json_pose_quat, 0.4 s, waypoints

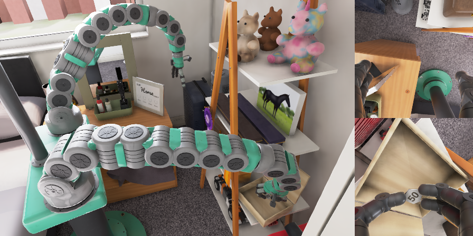R 793 -419 612, 9 32 -94, -69 70 17, 18, tips 0 -20 130, 12 14 130, -12 17 131. L 694 282 914, 0 0 -100, -7 -100 0, 126, tips 0 75 145, 12 -74 147, -12 -74 147. Camera 216 -858 1519, 30 76 -58, 91 -41 -6
{"right": {"position": [0.793, -0.419, 0.612], "rotation": [0.099, -0.361, 0.918, 0.133], "gripper": 0.018, "thumb": [0.000, -0.020, 0.130], "index": [0.012, 0.014, 0.130], "middle": [-0.012, 0.017, 0.131]}, "left": {"position": [0.694, 0.282, 0.914], "rotation": [0.000, 0.999, -0.034, 0.000], "gripper": 0.126, "thumb": [0.000, 0.075, 0.145], "index": [0.012, -0.074, 0.147], "middle": [-0.012, -0.074, 0.147]}}

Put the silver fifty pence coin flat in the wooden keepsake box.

{"right": {"position": [0.796, -0.408, 0.584], "rotation": [0.108, -0.343, 0.923, 0.137], "gripper": 0.003, "thumb": [0.000, -0.016, 0.128], "index": [0.012, 0.012, 0.130], "middle": [-0.012, 0.011, 0.129]}}
